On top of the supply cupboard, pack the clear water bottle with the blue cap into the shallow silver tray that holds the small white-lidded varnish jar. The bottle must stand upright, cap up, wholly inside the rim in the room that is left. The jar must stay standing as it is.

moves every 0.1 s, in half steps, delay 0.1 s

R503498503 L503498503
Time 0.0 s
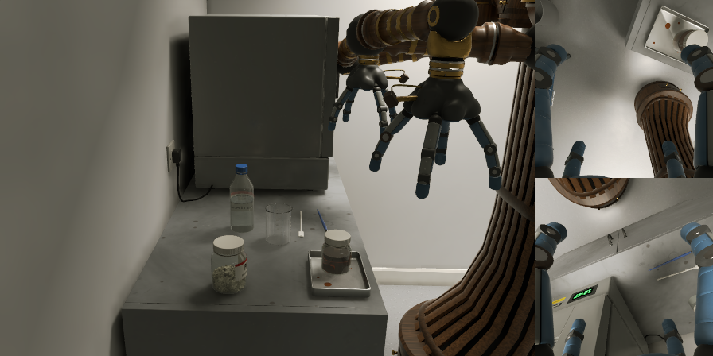C518 R577582624499600498407499464196t500390679i609500679m500609679r391500679e579544724 L583573475499600500410499544195t500610679i610500679m500390679r390500679e568514577

Li503500499r497500499
Li513500495r487500495
Li523500489r477500489
Li529500483r471500483
Li523500484r477500484
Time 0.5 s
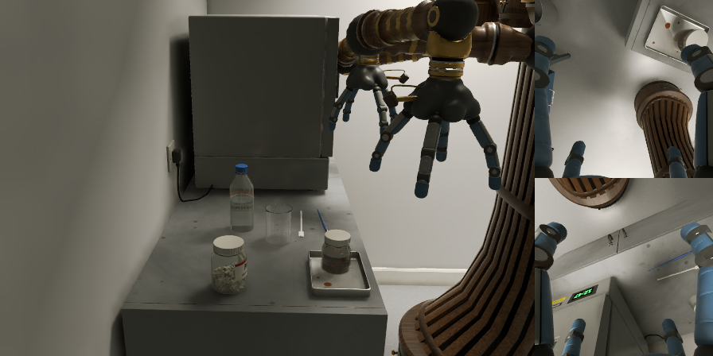C518 R577582624499600498407499464196t500390679i609500679m500609679r391500679e579544724 L583573475499600500410499544195t500610679i632500669m500390679r368500669e568514577

Li513500490r487500490
Li506500495r494500495
hold
Lm500501500
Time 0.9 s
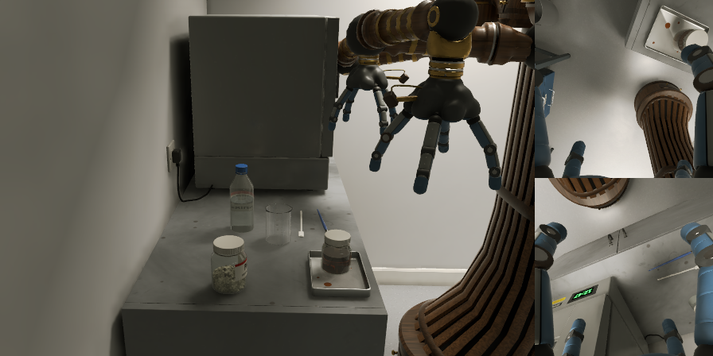C518 R577582624499600498407499464196t500390679i609500679m500609679r391500679e579544724 L583573475499600500410499544195t500610679i644500659m500390679r356500659e568514577

R510500515e503484519 Lt500494500m500506500
R523500536e507452549 L501496502t500488500m500512500
R535498560e517424575 L500496500t500488500m500512500
R544496576e528420592 Lt500491500m500511500
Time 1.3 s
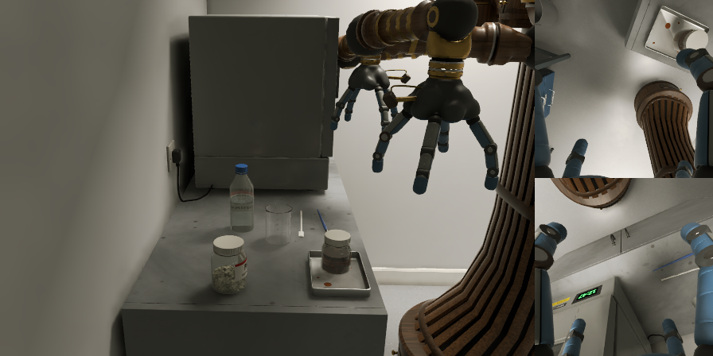C518 R581583631499600498407498464196t500390679i609500679m500609679r391500679e581534734 L582573474499600500410499544177t500599679i644500659m500402679r356500659e568514576

R546498582e537450587 L503498500t500494500m500511500
R545498577e541488578 Lt500495500m500511500
R539498567e539506564 L499498498t500495500m500511500
R530498553e534508552 Lt500493500m500511500
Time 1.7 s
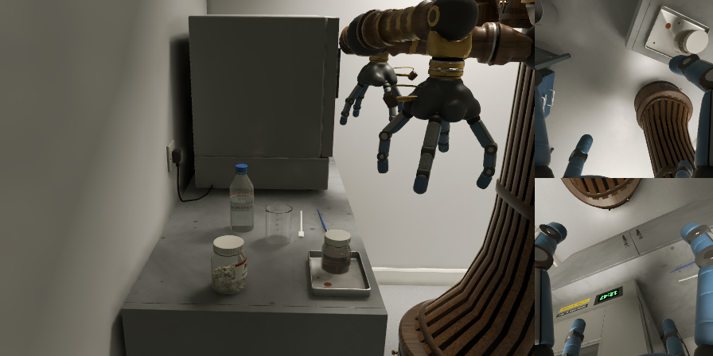C518 R591582647498600498407498464196t500390679i609500679m500609679r391500679e589528751 L582572474499600500410499544157t500591679i644500659m500415679r356500659e568514576

R520500533e522506532 L500498500t500492500m500511500
R510500515 Lt500492500m500511500
Lt500492500m500512500
Lt500492500m500512500
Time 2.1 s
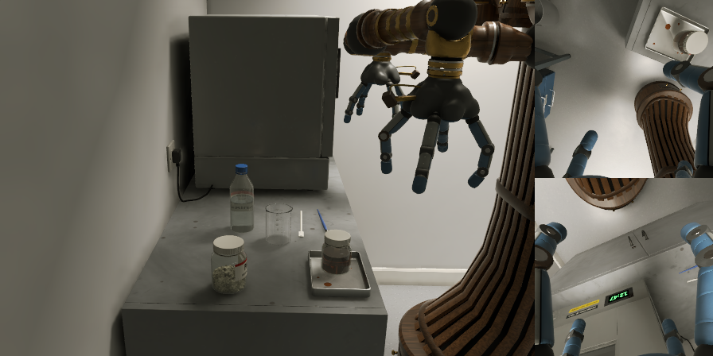C518 R593583652499600498407498464196t500390679i609500679m500609679r391500679e592529756 L582572474499600500410499544133t500581679i644500659m500428679r356500659e568514576

Lt500492500m500512500
Lt500492500m500512500
Lt500492500m500512500
R504498502 L506496500t500489500m500505500
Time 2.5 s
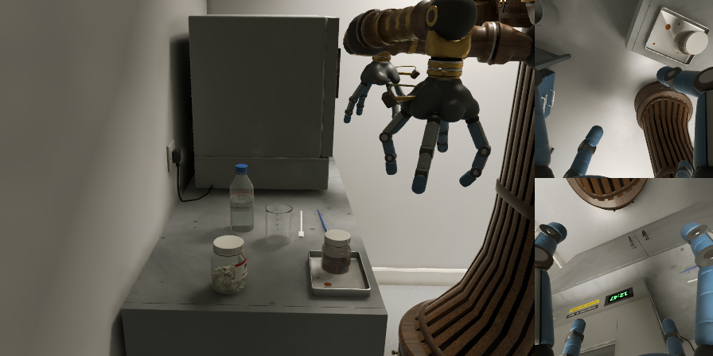C518 R593583652499600498407499464196t500390679i609500679m500609679r391500679e592529755 L582572474499600500410499544109t500571679i644500659m500442679r356500659e568514576

Lt500488500m500505500
R504498502 L504498502t500488500
Lt500499499m500503499
Lt500493498i499500500m500513497r501500500
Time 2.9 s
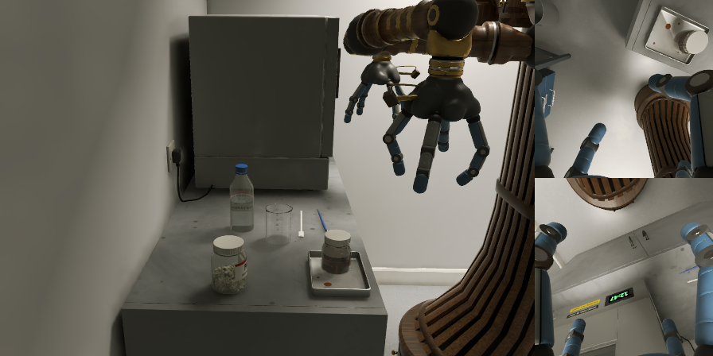C518 R594582652499600498407499464196t500390679i609500679m500609679r391500679e592529755 L582572474499600500410499544091t500558679i644500659m500447679r356500659e568514576

Lt500496500i502500498m500501500r498500498
L498500501498500501500i502500498r498500498
L491508502495502504500t500500501m500497501
L484516503490504506500t500498500i505500496m500497500r495500496
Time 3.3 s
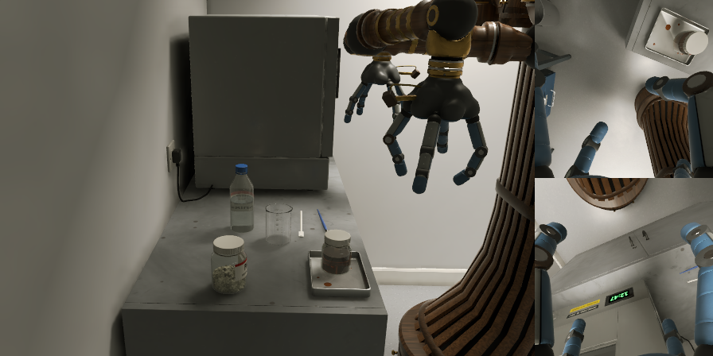C518 R594582652499600498407499464196t500390679i609500679m500609679r391500679e592529755 L581573474498600498410499544085t500554679i642500661m500450679r358500661e568515577

L476522502485506510500m500498500e501538538
Re500500500 L467524504479508513500i503500497r497500497e505548549
L461524504476510515500e508554562
L457522505473510518500e512562563
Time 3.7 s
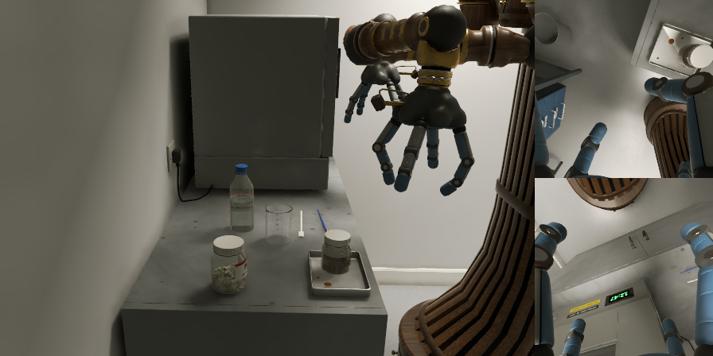C518 R593582652499600498407499464196t500390679i609500679m500609679r391500679e592528755 L573579474488598485413498550085t500552679i646500657m500448679r354500657e569524587

L459518504469510519500e517564569
L459512504466510521500e523568573
L458498507464510523500e528566573
L464490507466508521500e533572569
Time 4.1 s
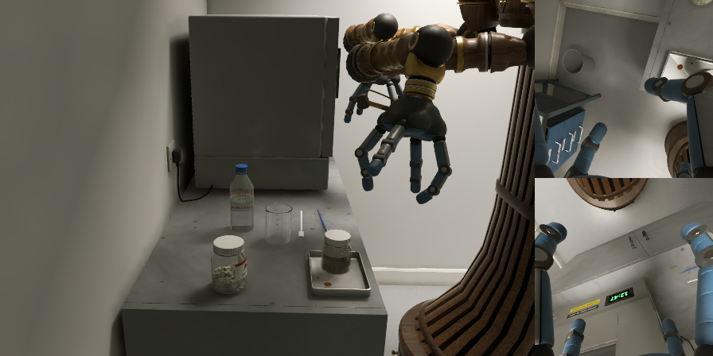C518 R593582652499600498407499464196t500390679i609500679m500609679r391500679e592528755 L563581474472589463418498557085t500552679i646500657m500448679r354500657e574537602

L470480507466508521500
L474472506468508522500
L478470508470506520500
L484470509475506516500
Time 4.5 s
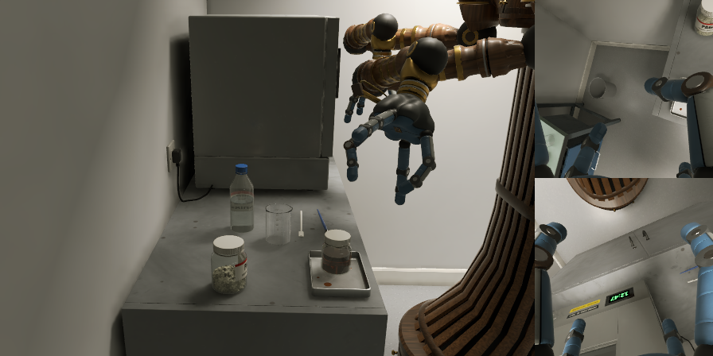C518 R594582652499600498407499464196t500390679i609500679m500609679r391500679e592528755 L556575476457572446421499561085t500552679i646500657m500448679r354500657e581550614

L489472509480504514500
L494478505485504510500
L497488503491502508500
hold
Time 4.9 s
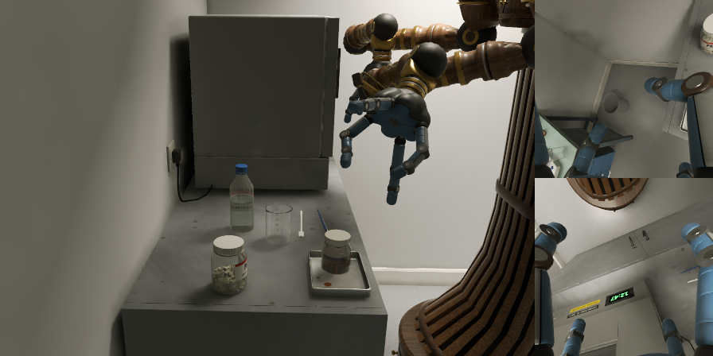C518 R594582652499600498407499464196t500390679i609500679m500609679r391500679e592528756 L554570477450562439423500563085t500552679i646500657m500448679r354500657e586556619

L504500499500500500500
hold
hold
L502498499
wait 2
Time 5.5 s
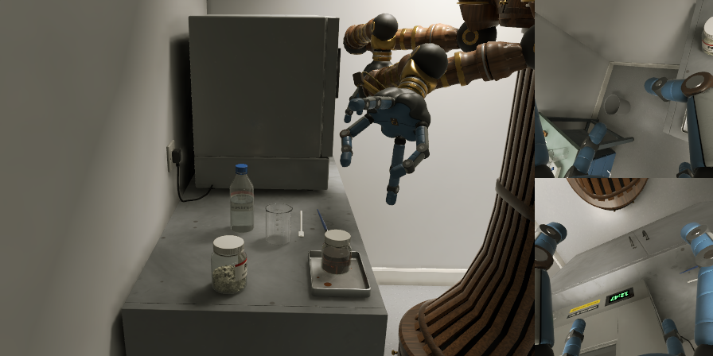C518 R594582652499600498407499464196t500390679i609500679m500609679r391500679e592528756 L554570477450562439423500563085t500552679i646500657m500448679r354500657e586556619

L500500497
hold
hold
hold
L504498499e505518496
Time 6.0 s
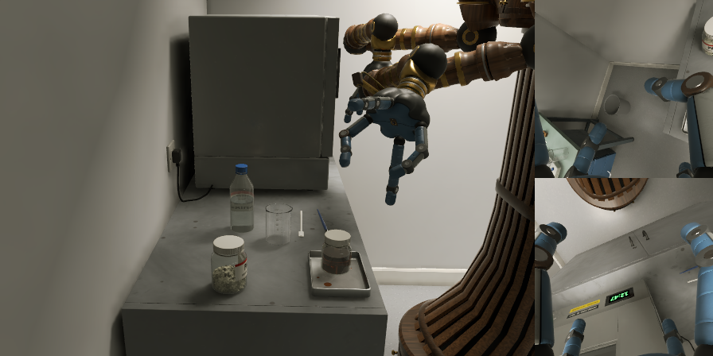C518 R593582652499600498407499464196t500390679i609500679m500609679r391500679e592528756 L553570477450562439423500563085t500552679i646500657m500448679r354500657e586556619

Le512548487
Le519570476
Le522576471
Le524574466
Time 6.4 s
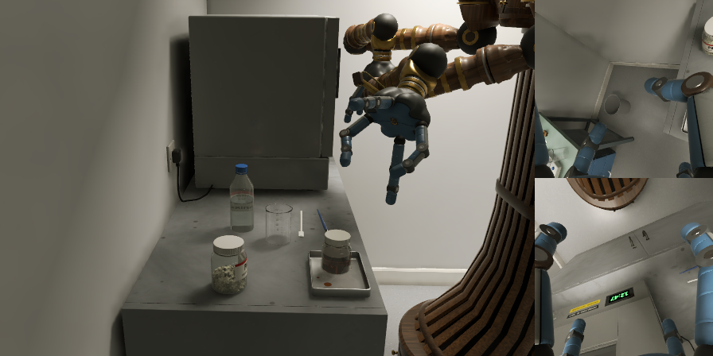C518 R594582652499600498407499464196t500390679i609500679m500609679r391500679e592528756 L554570477450562439422500563085t500552679i646500657m500448679r354500657e589568614

Le526570465
Le527568464
Le527566461
Le529562460
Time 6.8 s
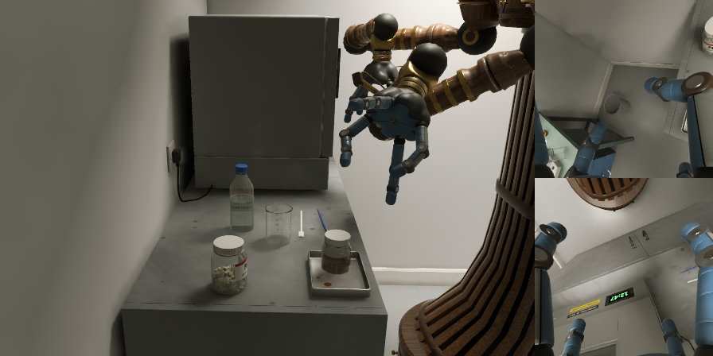C518 R594582652499600498407499464196t500390679i609500679m500609679r391500679e592528756 L554570477451562439422500563085t500552679i646500657m500448679r354500657e595583606

Le529558457
Le531556456
Le531552453
Le531548453
